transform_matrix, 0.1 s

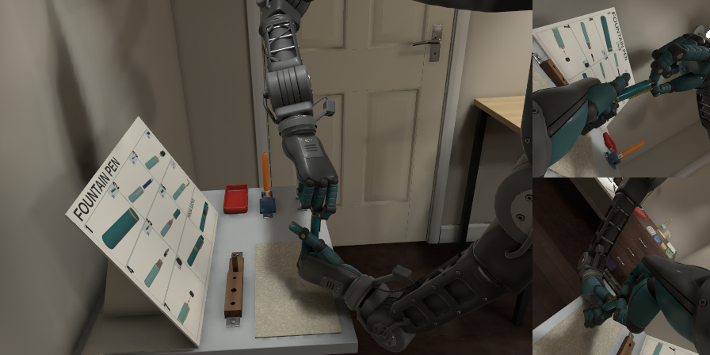R 229 -8 160, 11 4 -99, -33 94 0, 0, tips 17 36 106, 18 58 108, 7 44 63, -10 42 56. L 230 -64 101, 10 -95 31, -98 -14 -11, 0, tips 65 -96 80, 23 -46 56, 5 -44 52, -12 -42 47. Base. Camera 309 643 559, 0 -90 -44, -100 3 -6
right matrix: -0.937 -0.334 0.106 0.229 -0.332 0.943 0.041 -0.008 -0.113 0.003 -0.994 0.160; gripper: 0.000; thumb: 0.017 0.036 0.106; index: 0.018 0.058 0.108; middle: 0.007 0.044 0.063; ring: -0.010 0.042 0.056
left matrix: -0.149 -0.984 0.101 0.230 0.292 -0.141 -0.946 -0.064 0.945 -0.111 0.308 0.101; gripper: 0.000; thumb: 0.065 -0.096 0.080; index: 0.023 -0.046 0.056; middle: 0.005 -0.044 0.052; ring: -0.012 -0.042 0.047
base: 0.000 0.000 0.000

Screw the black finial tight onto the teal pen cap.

right matrix: -0.992 0.055 0.115 0.228 0.058 0.998 0.024 -0.010 -0.113 0.030 -0.993 0.158; thumb: 0.022 0.062 0.086; index: 0.025 0.030 0.086; middle: 0.007 0.045 0.063; ring: -0.010 0.043 0.056
left matrix: -0.149 -0.983 0.104 0.230 0.289 -0.144 -0.946 -0.063 0.946 -0.111 0.306 0.100; thumb: 0.065 -0.095 0.080; index: 0.023 -0.049 0.055; middle: 0.005 -0.049 0.052; ring: -0.013 -0.045 0.046
